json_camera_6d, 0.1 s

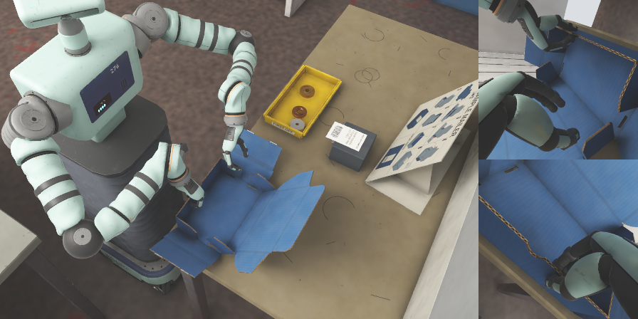R -141 119 1258, -22 43 88, 81 58 -8, 0, tips 12 35 103, 17 45 104, 2 47 104. L 7 1 1237, 46 65 60, 54 -74 39, 34, tips 13 -19 104, 17 -64 105, 3 -67 105. Base. Camera 2063, 0 -56 -83
{"right": {"position": [-0.141, 0.119, 1.258], "rotation": [0.546, -0.689, 0.476, 0.808, 0.583, -0.084], "gripper": 0.000, "thumb": [0.012, 0.035, 0.103], "index": [0.017, 0.045, 0.104], "middle": [0.002, 0.047, 0.104]}, "left": {"position": [0.007, 0.001, 1.237], "rotation": [-0.700, -0.147, 0.699, 0.544, -0.743, 0.389], "gripper": 0.034, "thumb": [0.013, -0.019, 0.104], "index": [0.017, -0.064, 0.105], "middle": [0.003, -0.067, 0.105]}, "base": [0.000, 0.000, 0.000]}

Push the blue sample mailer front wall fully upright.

{"right": {"position": [-0.142, 0.123, 1.266], "rotation": [0.547, -0.688, 0.477, 0.808, 0.584, -0.084], "gripper": 0.000, "thumb": [0.018, 0.067, 0.082], "index": [0.016, 0.023, 0.091], "middle": [0.004, 0.036, 0.098]}, "left": {"position": [0.006, 0.000, 1.237], "rotation": [-0.700, -0.146, 0.699, 0.544, -0.743, 0.389], "gripper": 0.044, "thumb": [0.013, -0.010, 0.104], "index": [0.017, -0.068, 0.105], "middle": [0.003, -0.067, 0.105]}, "base": [0.000, 0.000, 0.000]}
